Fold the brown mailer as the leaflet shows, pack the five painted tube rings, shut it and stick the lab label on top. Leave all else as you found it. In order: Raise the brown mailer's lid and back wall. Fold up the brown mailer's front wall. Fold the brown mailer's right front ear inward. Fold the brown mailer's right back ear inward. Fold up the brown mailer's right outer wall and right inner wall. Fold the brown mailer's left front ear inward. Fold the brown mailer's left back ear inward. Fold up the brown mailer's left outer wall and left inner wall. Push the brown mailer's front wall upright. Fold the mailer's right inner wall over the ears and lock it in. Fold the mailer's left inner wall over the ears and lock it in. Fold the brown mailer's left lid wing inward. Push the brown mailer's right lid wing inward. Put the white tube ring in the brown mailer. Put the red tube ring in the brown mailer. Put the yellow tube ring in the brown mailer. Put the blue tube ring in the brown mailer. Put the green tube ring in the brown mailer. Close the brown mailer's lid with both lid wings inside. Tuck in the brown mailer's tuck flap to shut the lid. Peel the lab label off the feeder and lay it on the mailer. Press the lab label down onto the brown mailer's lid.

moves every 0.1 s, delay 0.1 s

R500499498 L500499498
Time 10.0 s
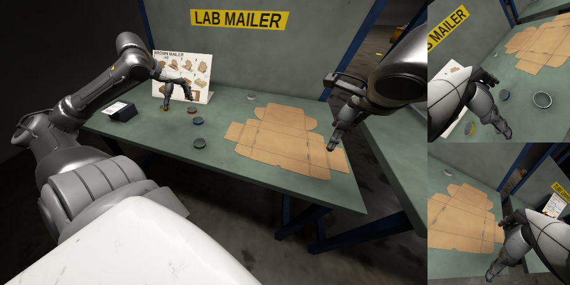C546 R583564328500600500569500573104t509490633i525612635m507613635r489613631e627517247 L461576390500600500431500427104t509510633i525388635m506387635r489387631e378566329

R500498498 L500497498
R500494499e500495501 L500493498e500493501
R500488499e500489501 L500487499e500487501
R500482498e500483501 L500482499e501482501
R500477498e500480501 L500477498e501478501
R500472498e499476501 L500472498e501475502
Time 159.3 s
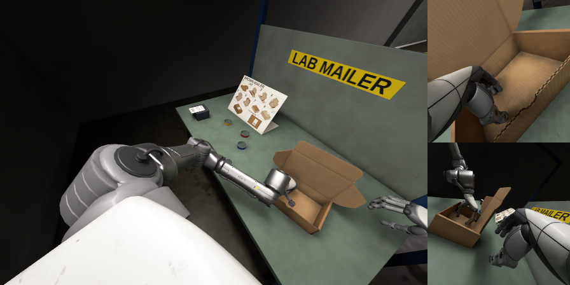C546 R652639301473585545457448574049t513518634i525583635m506584636r489584631e635584191 L584671333500600500412500452049t513482634i525417635m506417635r488415632e479610351

R475500508501498500500e499503499
R473502495500494500500e499502494
R474502489500491500500
R474502490500488500500
R472502497500486500500
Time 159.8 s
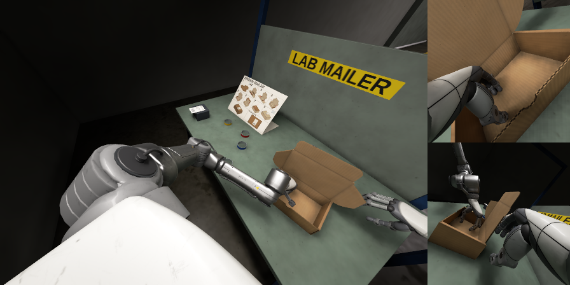C546 R639639300468585542449447568049t513518634i525583635m506584636r489584631e634585190 L585671334500600500412500452049t513482634i525417635m506417635r488415632e479610351

R471501505500485500500 Lt500499500i500499501
R473500511500485500500
R480499510499488500500i501503501 Li500498501
R495497496497496498500m500501500e504492504 Lm501498501
R506495480495504495500e506482478
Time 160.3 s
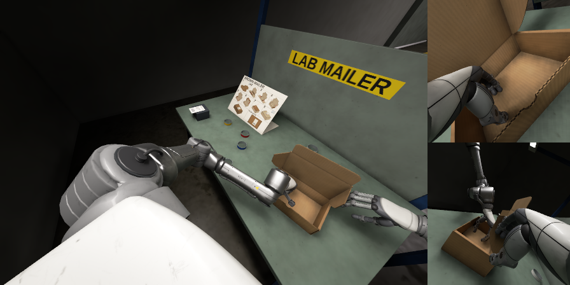C546 R629640301461586534436448557048t513518634i525584636m506581635r489584631e635586196 L585671333500600500412500452049t513483634i525418635m506417635r488415632e479611351

R506495467492509492500m501504500e507475462
R499497462491511491500e505470456 Lt500498500i500497501
R492499464491510491500 Li500496500
R490499470492509493500 Lt500498500
R492499483495505496500m500499500 Lm500499500
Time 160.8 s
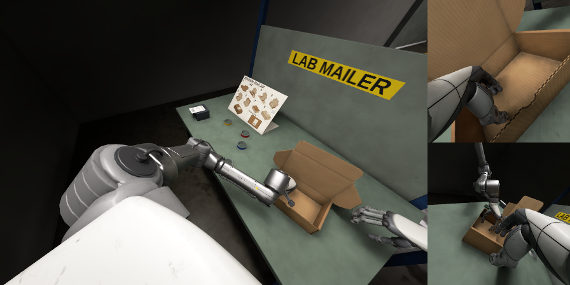C546 R629639284479594526441467574050t513518634i525584636m507585635r489584631e637571176 L585671334501600501412501452050t513482634i525416635m507416635r488415632e479611351

hold
hold
hold
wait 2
R499499501
R498499502
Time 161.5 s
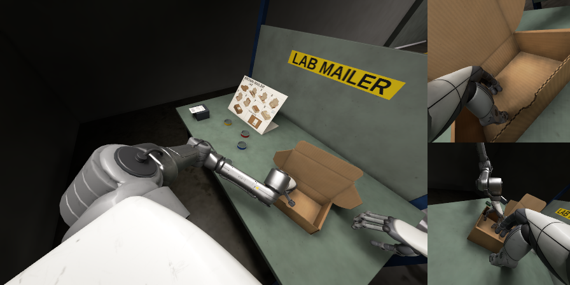C546 R628639283481595525442469575050t513518634i525584636m507584635r489584631e637569174 L585671334500600500412500452050t513482634i525417635m507416635r488415632e479611351

Lm499500501
R499500501
hold
Li500496501m500499501
R498500498497503499500 L497501500t500503501i500492501m500495501r500496500
R495501493493508497500 L497488499t499507500i500487500m500490501r500493500
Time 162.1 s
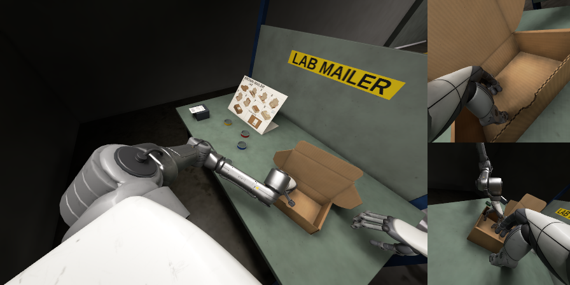C546 R628639283482595524443470576050t513518634i525584636m507584635r489584631e637569174 L584671334500600500412500452051t513482634i525415636m506415636r488414632e479610351

R493500489491512495500 L498471500t498511500i500483499m500486500r500490500
R491499486490514495500 L499455499t498512499i500490499m500489499r500489500e505480515
R491499485489515495500 L497451499t498510500i500495500m500492499r500490499e506476517
R491500486489515495500 L496450499t499506500m500497500e506476516
R492501487490515495500 L485460500m500499500
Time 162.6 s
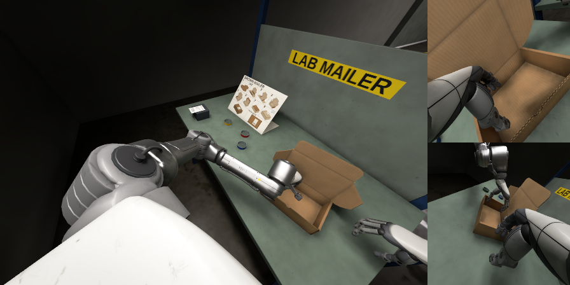C546 R625640275493599508462490592050t513518634i525584636m507584635r489584631e637557169 L583651333500600500412500452083t511498634i525399635m506399635r488399631e480602358

R494502487491516496500 L469475500500498500500
R496502487493517497500 L455487502500497501500
R497501487494518497500 L450493503500496501500
R500501487495518497500 L451496508500495501500e458494507
R502502488496518497500 L454498515499494501500
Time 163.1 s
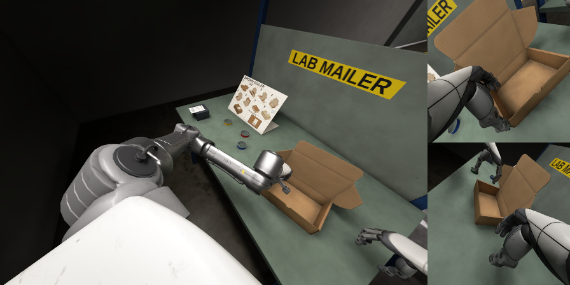C546 R624641268499600496488504599050t513518634i525584636m507584635r489584631e635559163 L566643334500600500415501448083t511499634i525399635m507399635r488398631e467600361

R504502489498519498500 L456500522499494501500
R506502489500519499500 L458501526500493501500
R507501489501519499500 L459501528500493500500e456483503
R507501489501519499500e494507489 L459501528500493500500
R507502489501519499500 L459501528500493500500
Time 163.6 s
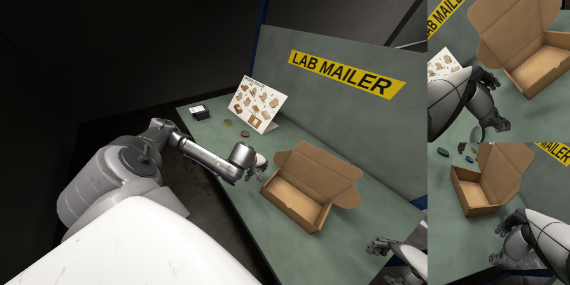C546 R627642262499600495522505597050t513518634i525584636m507584635r489584631e631564156 L544643346500600500422500438083t510499634i525399635m507399635r488398631e443594363

R508502489502518499500 L459500528500492501500
R508502489502518499500 L460500528500492501500
R508501488501519499500 L460500528500493500500
R507501489501519499500 L460501528501493500500e464472494
R507502489501519499500 L459501528501492500500
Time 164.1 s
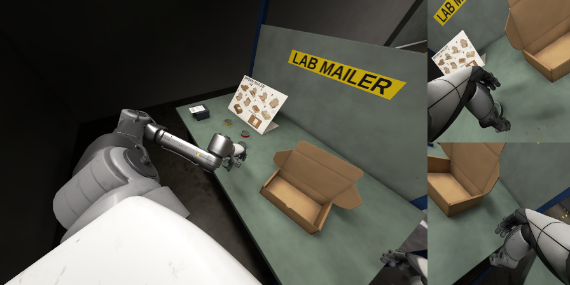C546 R633643257499600498557502582050t513518634i525584636m507584635r489584631e627570150 L522643363500600500431500427083t510499634i525399635m507399635r488398631e417580360

R507502490501518499500 L463501525500493500500
R506501491501516499500 L468500521500494500500
R504501493501511499500 L478499515500496501500
L490500507
R500500498500502499500 L498500501
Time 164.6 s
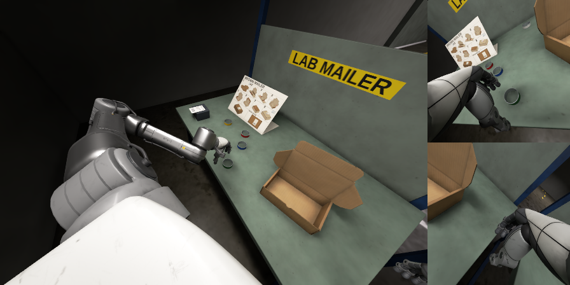C546 R636644253500600501574500567050t513518634i525584636m507584635r489584631e625574149 L508644372499600500438499422083t511499634i525399635m507399635r488398631e407569357

hold
R499499499500500500500
hold
hold
hold
R500500499
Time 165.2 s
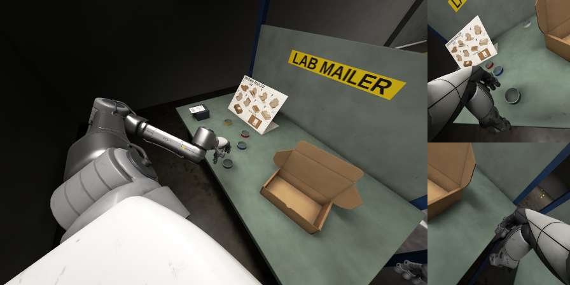C546 R636644253500600500575500566050t513518634i525584636m507584635r489584631e625574148 L508644372499600500438499422083t510499634i525399635m507399635r488398631e407570357

L499499499
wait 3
B500502497
B499507491
B499514481
B498521471
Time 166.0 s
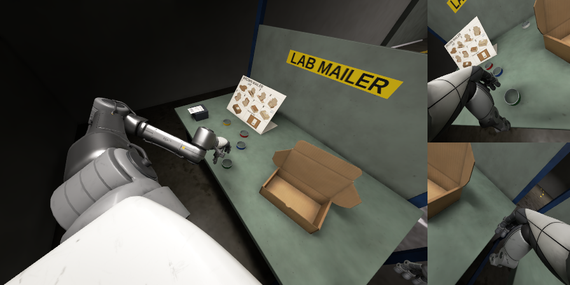C546 R635644253500600501575500566050t513518634i525584636m507584635r489584631e624574149 L508643372499600500438499422083t511499634i525399635m507399635r488398631e406570358

L497500501 B498528462
B498534453
B498540445
B497545437
B497550431
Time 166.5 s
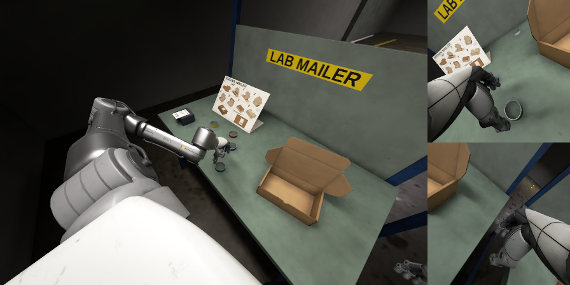C546 R636644253500600500575500566050t513518634i525584636m507584635r489584631e624574149 L508644372499600500438499422083t510499634i525399635m507399635r488398631e406569358

B498554425
B498557422
B498559418
B498561416
B498562415
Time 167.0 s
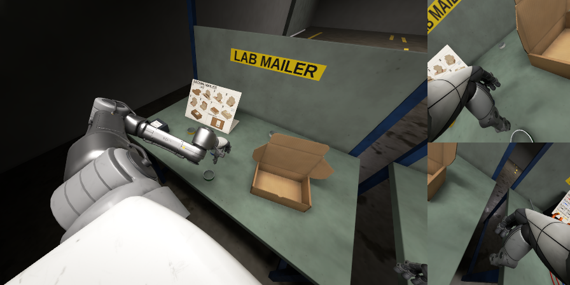C546 R636644253500600500575500566050t513518634i525584636m507584635r489584631e630574151 L508644372499600500438499422083t511499634i525399635m507399635r488398631e405570353

B498562416
B498560417
B498558420
B498555424
B498552429
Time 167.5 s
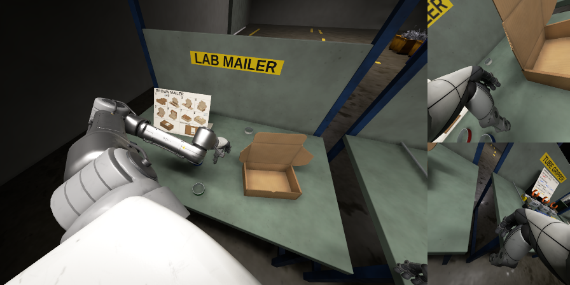C546 R636644253500600500575500566050t513518634i525584636m507584635r489584631e629574151 L508644372499600500438499422083t511499634i525399635m507399635r488398631e406570353

B498547435
B498542442
B498536449
R501500498 B498530458
B498524467
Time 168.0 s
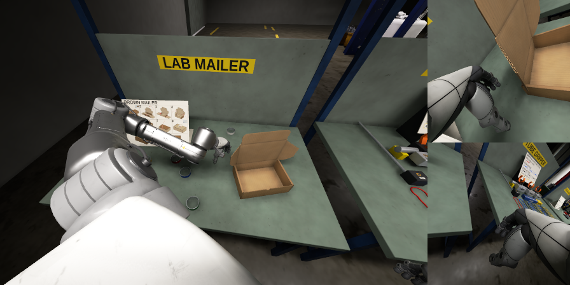C546 R636644253500600500575500566050t513518634i525584636m507584635r489584631e625574148 L508644372499600500438499422083t511499634i525399635m507399635r488398631e407569357

B499517477
B499509487
hold
hold
hold
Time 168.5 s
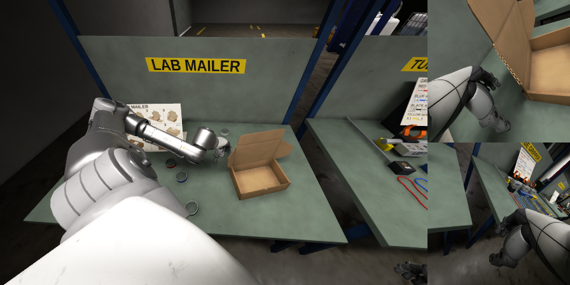C546 R636644253500600500575500566050t513518634i525584636m507584635r489584631e625574148 L508644372499600500438499422083t511499634i525399635m507399635r488398631e407569357

hold
hold
L500502513
L502504526500499500500
L505505537
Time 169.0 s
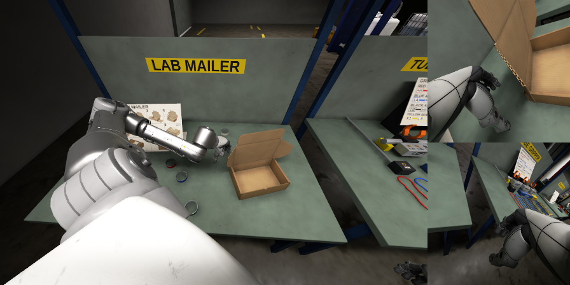C546 R636644253500600500575500566050t513518634i525584636m507584635r489584631e625574148 L509645377499600500438499421083t511499634i525399635m507399635r488398631e408569358

L506506543500499500500
L505506546501498499500
L504506546501498499500
L504506546
L505506546501499500500e519505509
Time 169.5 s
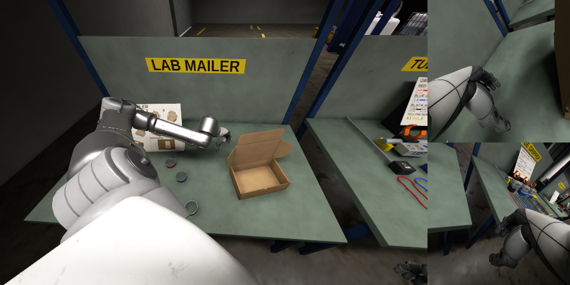C546 R636644253500600500575500566050t513518634i525584636m507584635r489584631e624574148 L512648401499600499440499420083t511499634i525399635m507399635r488398631e414571361

L506506546501498500500e521504510
L506507546501498499500
L505506546501498499500
L505506546
L505506546501498500500
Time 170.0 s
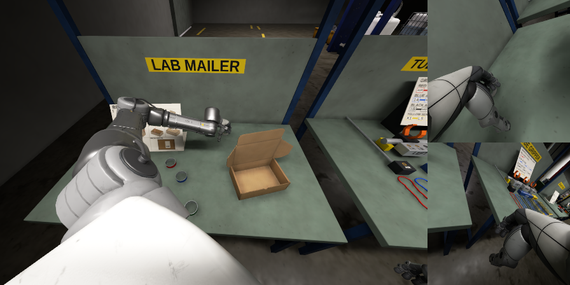C546 R636644253500600500575500566050t513518634i525584636m507584635r489584631e624574148 L515652425500600499442499418083t511499634i525399635m507399635r488398631e425573366

L505507546
L505507545502498500500
L506506545
L505505539501498500500
L503503532
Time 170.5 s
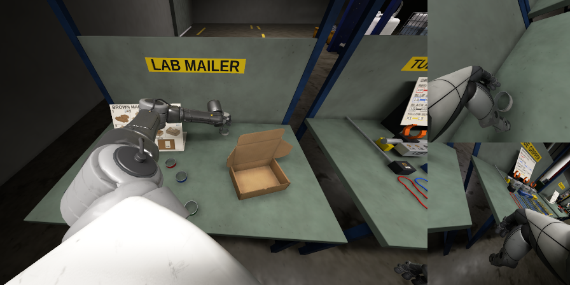C546 R636644252500600500575500566050t513518634i525584636m507584635r489584631e624574148 L518656447500600499444499417083t511499634i525399635m507399635r488398631e439576369

L501501518
L500500506
L499499500
hold
L499501499i500502500m500502500r500503500
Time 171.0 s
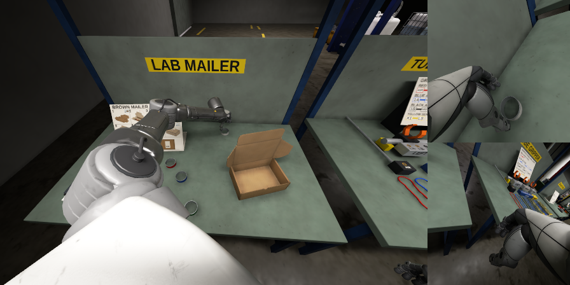C546 R636644252500600500575500566050t513518634i525584636m507584635r489584631e624574148 L518657454500600500445500416083t511499634i525399635m507399635r488398631e448577371

L500509501t501496500i500505500m500505500r500506500
L499517502m500505500r500506500e514508499
L499522502i500505500m500505500r500506500
L499522502t501496500i500505500m500505500r500506500
L499522499i500505500m500505500r500506500
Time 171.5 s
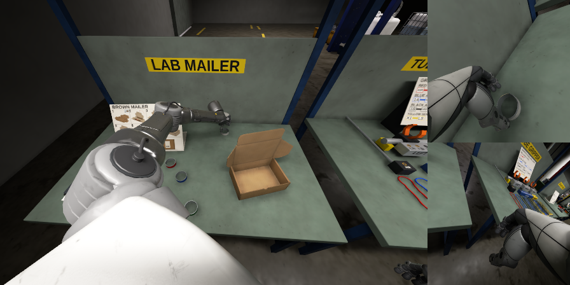C546 R636643252500600500575500566050t513518634i525584636m507584635r489584631e624574148 L518666455500600499445499416072t511494634i525406635m506406635r488407631e453581370

L499518499t501496500i500505500m500505500r500505500
L499510499t500501500i500505500m500505500r500505500
L500503498i500505500m500505500r500505500
Li500505500m500505500r500505500
Li500505500m500505500r500505500
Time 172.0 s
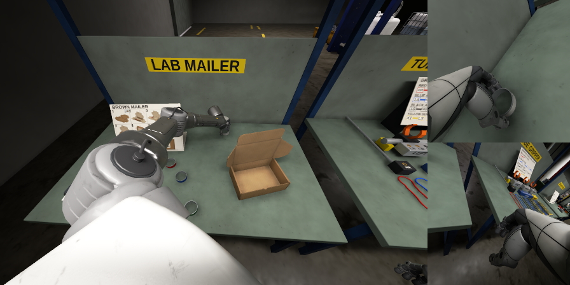C546 R636643252500600500575500566050t513518634i525584636m507584635r489584631e624574148 L518671455500600500445500416063t511493634i525414635m506414635r488416631e456585369

Li500505500m500505500r500504500
Li500505500m500505500r500504500
Li500505500m500505500r500504500
Li500505500m500505500r500504500
Lt500499500i501500500m500505500r500504500
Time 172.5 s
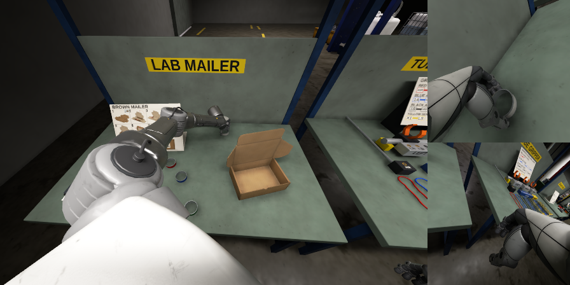C546 R636643252500600500575500566050t513518634i525584636m507584635r489584631e624574148 L518671455500600500445500416057t511495634i525421636m506422635r489422631e456585369

Li500499500m500505500r500504500
Lt501491500i500504499m500501499r500504500
L499496499t501483499i499509498m500503498
L499486499t501476499i499512498m500505498
L499474496t501478499m500506498
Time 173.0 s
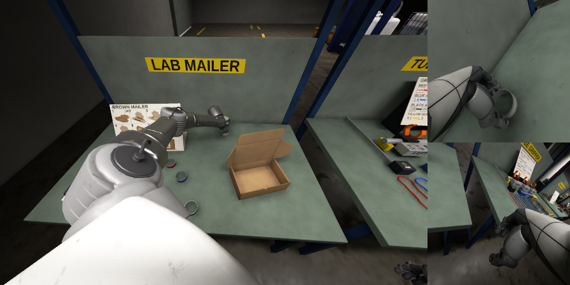C546 R636644252500600500575500566050t513518634i525584636m507584635r489584631e624574148 L518669455500600500445500416054t512492634i525421635m506423635r489427631e454584369

L498469485t501477498i499515497m500509498r500503500
L496471472500501500500t501478498
L494478460t501478498
L494486454500502499500t501478498
L494491451t501478498
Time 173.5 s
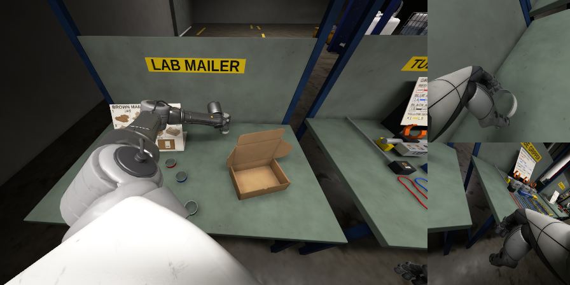C546 R636643252500600500575500566050t513518634i525584636m507584635r489584631e624574148 L516656441500600501444501417053t512492634i526422636m506423636r489430631e435577368

L494492451499502500500t501478498e471491493
L494491451498502500500t501478498
L494491451498502500500t501478498
L494491451t501478498
L494491451499502500500t501478498
